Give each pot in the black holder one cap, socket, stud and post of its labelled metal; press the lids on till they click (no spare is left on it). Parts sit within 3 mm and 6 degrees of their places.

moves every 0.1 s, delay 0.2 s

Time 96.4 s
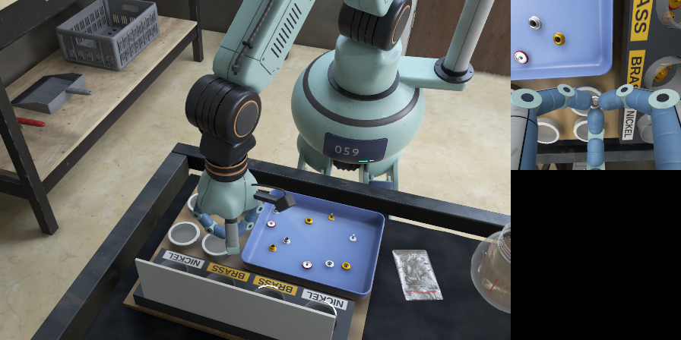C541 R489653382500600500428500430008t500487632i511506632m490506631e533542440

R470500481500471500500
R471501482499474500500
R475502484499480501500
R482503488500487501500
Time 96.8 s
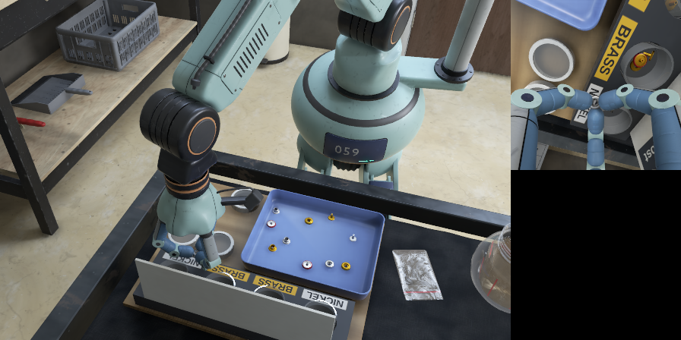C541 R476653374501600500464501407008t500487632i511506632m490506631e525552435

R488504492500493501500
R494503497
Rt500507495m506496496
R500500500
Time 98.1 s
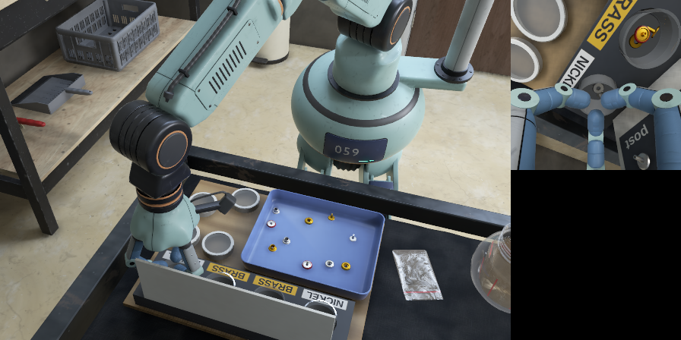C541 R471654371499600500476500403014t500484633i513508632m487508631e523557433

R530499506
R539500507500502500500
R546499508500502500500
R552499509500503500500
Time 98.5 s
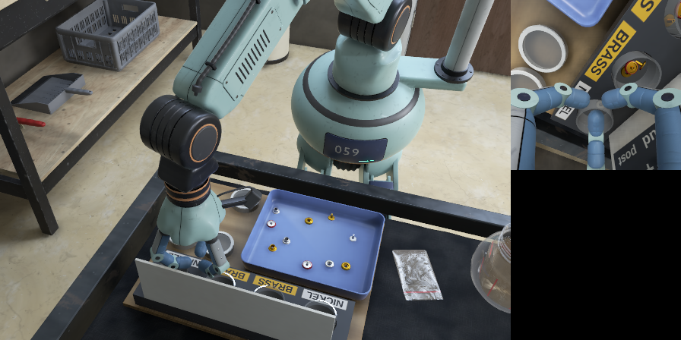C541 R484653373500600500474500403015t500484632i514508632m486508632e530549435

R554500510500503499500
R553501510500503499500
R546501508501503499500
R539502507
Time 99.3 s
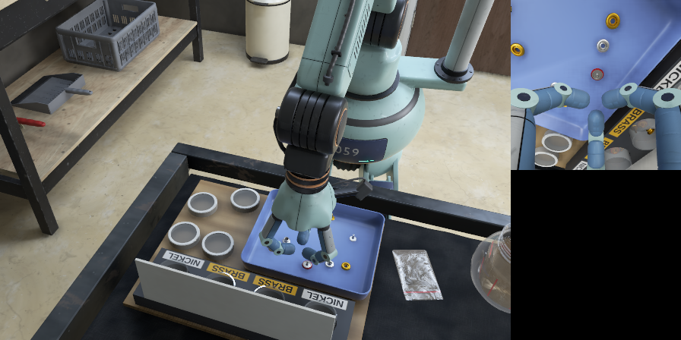C541 R522655380499600500468499405015t500484632i514508632m486508632e547536442

hold
hold
hold
R499506499
R499511499
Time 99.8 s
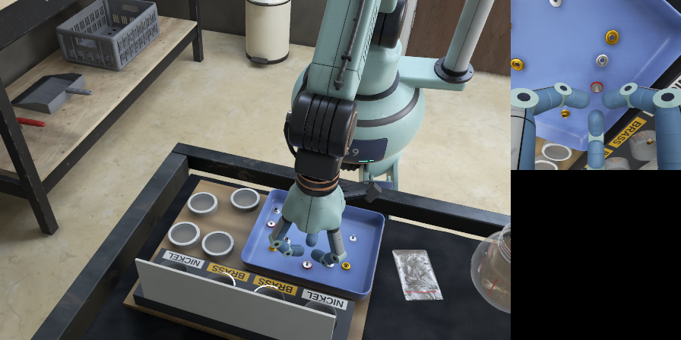C541 R523656380500600500468500405015t500484632i514508632m486508632e548536442

R500514499
R500514499
R500511499
R500507500
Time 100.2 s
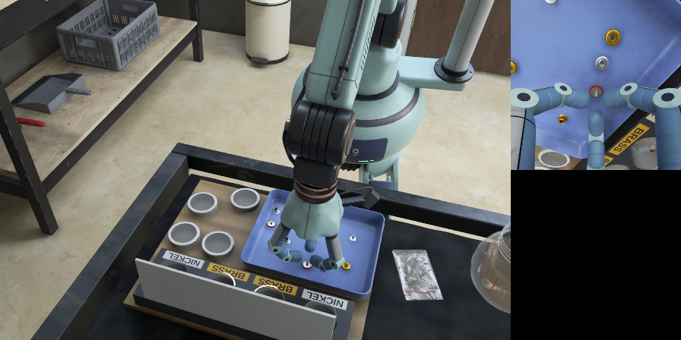C541 R523661379500600500469500405015t500484632i514508632m486508632e547539439

R500504500
hold
hold
hold
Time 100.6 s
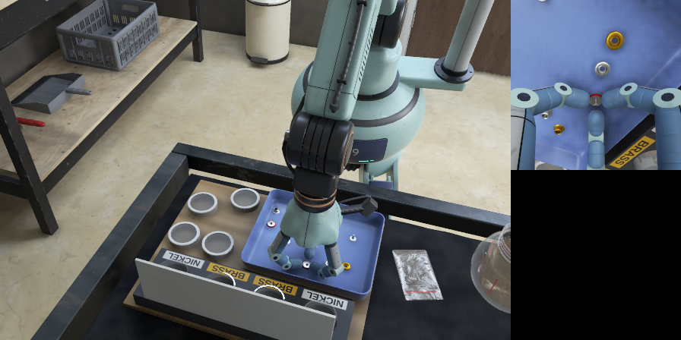C541 R523663379500600500469500405015t500484632i514508632m486508632e546540438

Rt500505500i496498500m504497500
hold
Rt500505500i496498500m504497500
Rt500505500i496497500m504498500
Rt500504500i496497500m504498500
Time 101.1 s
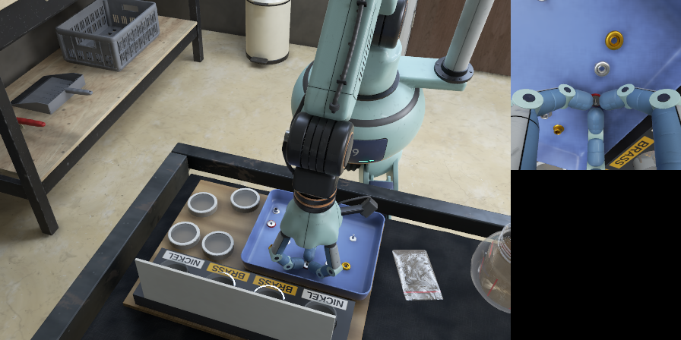C541 R523663379500600500469500405007t500489633i510506632m490506632e546540438

Rt500505500i496497500m504498500
Rt500504500i496498500m504498500
Rt500503497i495498496m505497496
hold
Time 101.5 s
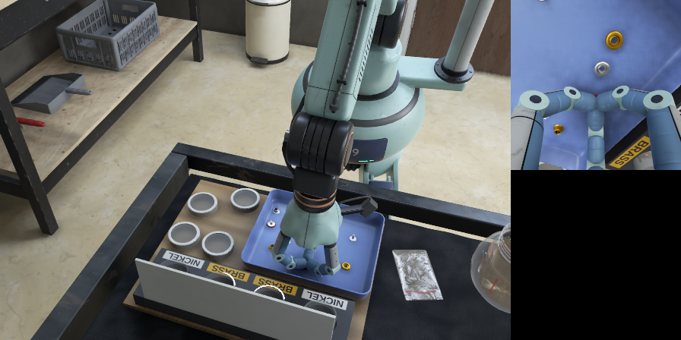C541 R523663379500600500469500405000t500493633i507504634m493504634e546539438

hold
Rt500505497i494497496m506497496
Rt500505498
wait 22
Rt500502499i497498498m503498498
Rt500499500i500499500m500499500
Rt500492500i505503500m495503500
Rt500492499i506503499m494503499
hold
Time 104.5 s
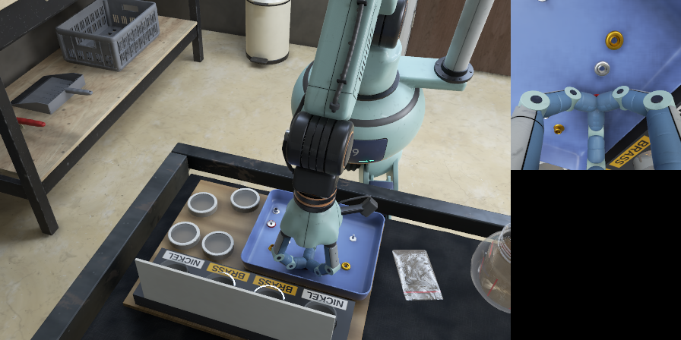C541 R523663379500600500469500405000t500492633i507504633m493504633e546540438

Rt500498500i502501500m498501500
R500497500
R500493500
R500489500t500501500
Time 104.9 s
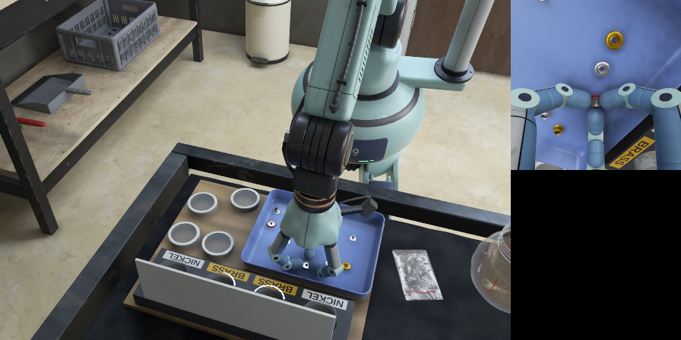C541 R523663379500600500469500405013t500485632i513507632m487507632e547539438

R500486500
R500486500
R500490500
R500493500
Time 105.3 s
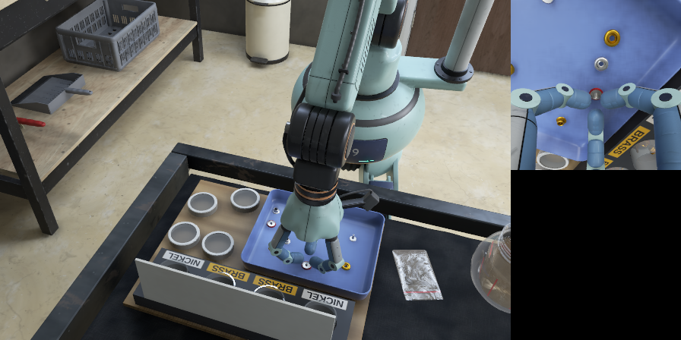C541 R523658379500600500468500405012t500486633i513507633m487507633e547537441

hold
hold
hold
R499506500
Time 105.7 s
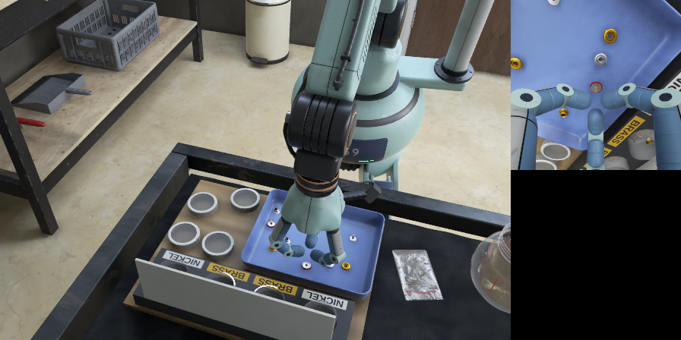C541 R523656379500600500468500405012t500486633i513507633m487507633e548536442

R499512500
R499514499
R500514499500501499500
R500511500
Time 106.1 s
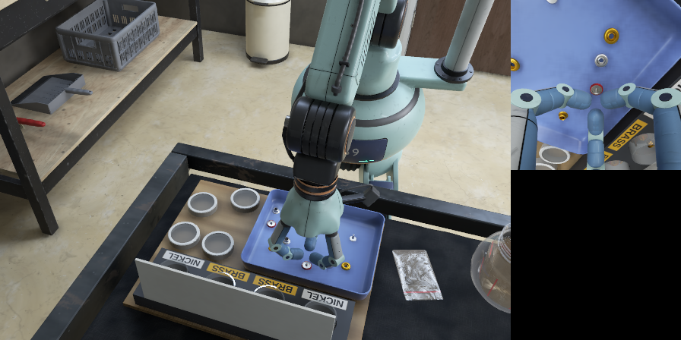C541 R523659379500600500469500405012t500486633i513507633m487507633e547538440

R500508500500500500500
hold
hold
hold
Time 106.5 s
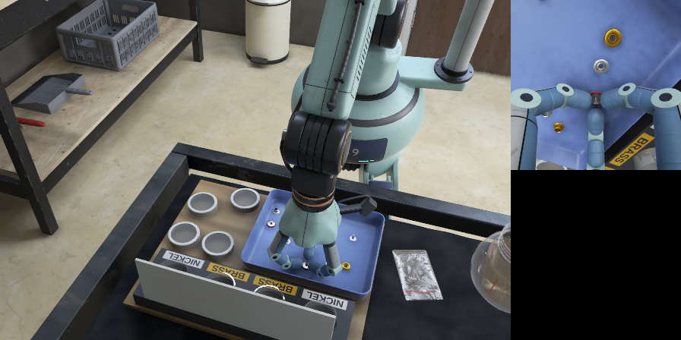C541 R523663379500600500468500405012t500486633i513507633m487507633e546540438

Rt500505500i496498500m504498500
hold
Rt500505500i495498500m504498500
Rt500505500i495498500m504497500
Rt500505500i496497500m504497500
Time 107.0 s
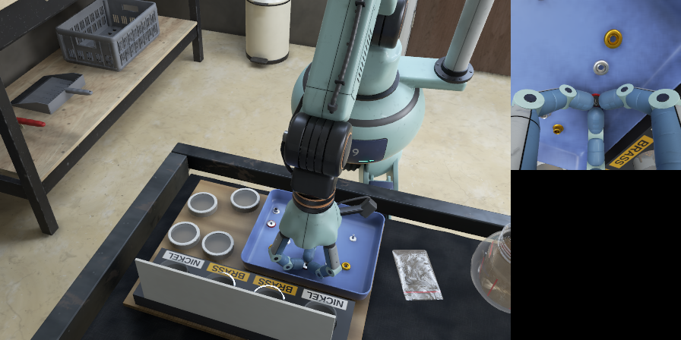C541 R523663379500600500468500405005t500490633i510505633m491506633e546540438

Ri496497500m505497500
Rt500503497i495497496m505497496
Ri495497495
hold
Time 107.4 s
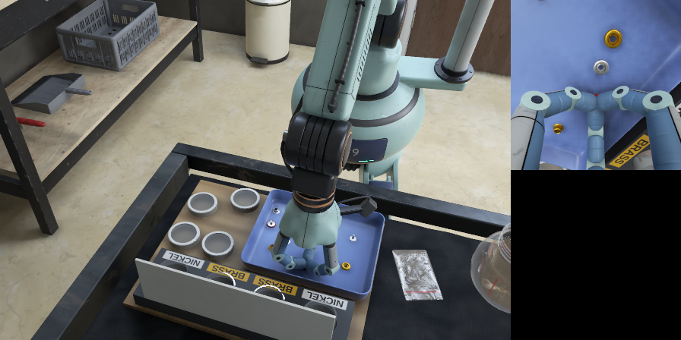C541 R523663379500600500468500405000t500493634i507504634m493504634e546540438

Rm505498496
hold
Rt500504498i494497496m506497495
Rt500504497i494496495m507497494
R499497500
R498490500t500505497i492495494m509496493
R493482499
R485477498500499500500t500506496i491495493m510495492
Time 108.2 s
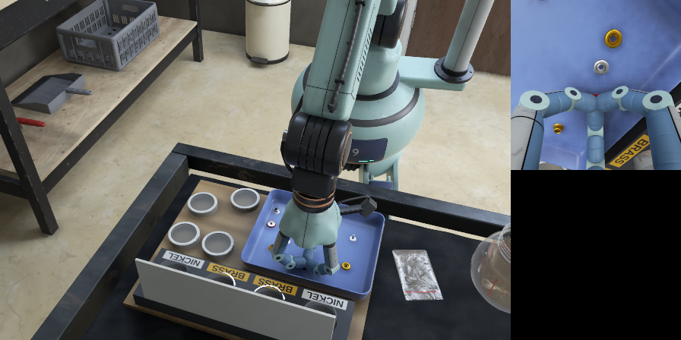C541 R523662379500600500468500405000t500494632i507504633m493503633e546539439

R472478495500498500500i490494492m511495491
R457485492500498500500t500507495i490494491m512494490
R446493490500497500500
R441497490500497500500i488493490m513494488
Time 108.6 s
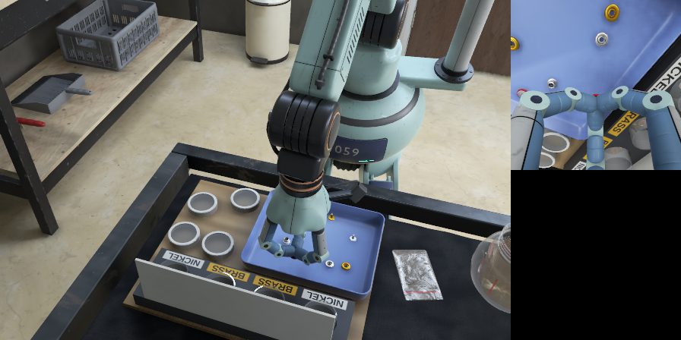C541 R513653378500600500470500405000t500494632i507504633m493504633e543539440

R441499490500497501500t500508494m514493487
R445500491500497501500t500509494i487493489
R452501492i486492488m515493486
R460502493500499501500t500509493m516492485
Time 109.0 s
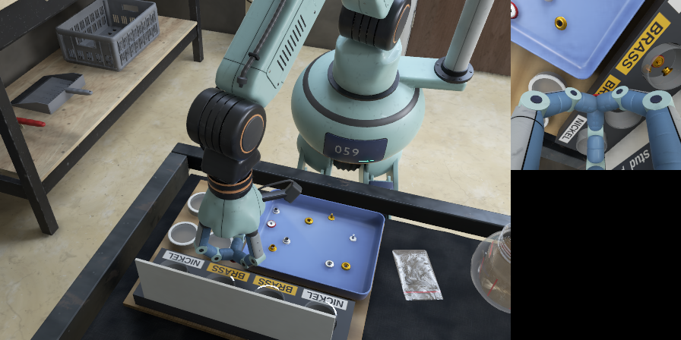C541 R488652373501600500474500403000t500494632i507504633m493504633e530548436

R471503495t500510493i485491487m516492484
R481504496t500510492i485491486m517491483
R489503497
R495502499t500511492i484491485m518491482
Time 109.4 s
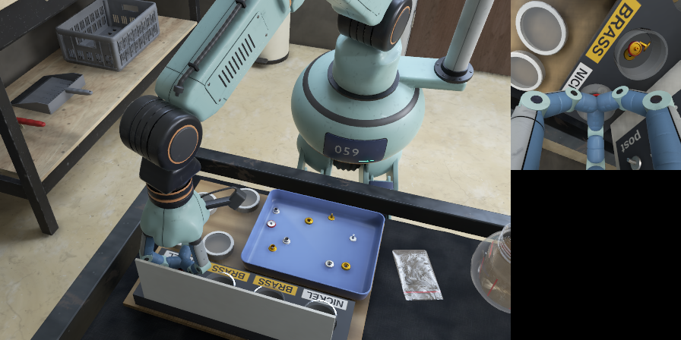C541 R472653371501600500475501403000t500494632i507504633m493504633e522557433

hold
hold
hold
R500500500500499500500t500505496i491495493m510495491
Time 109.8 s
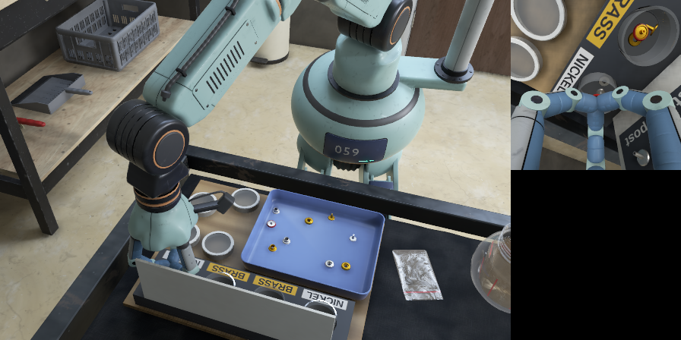C541 R470654370500600500475500403000t500494632i507504633m493504633e522558433

R500499500t500499500i499500500m501500500
R500498500t500498500i502501500m498501500
R502498500t500496500i504502500m496502500
R508498501500501500500t500489500i509505500m491505500
R516497503t500489500m492505500
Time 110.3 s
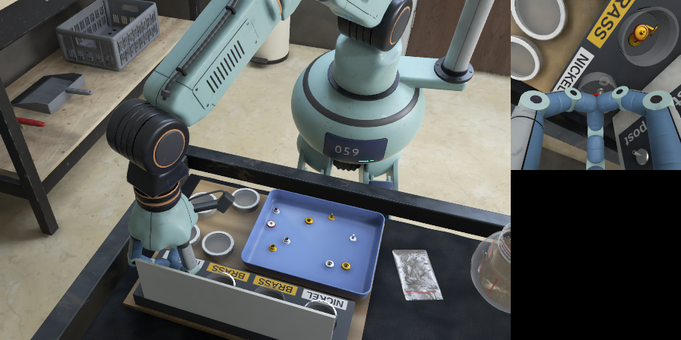C541 R470653370500600500476500403000t500493632i507505633m492504633e522557433

R527497504500502500500
R538498506500504500500
R547499508500507500500
R556500509500508500500
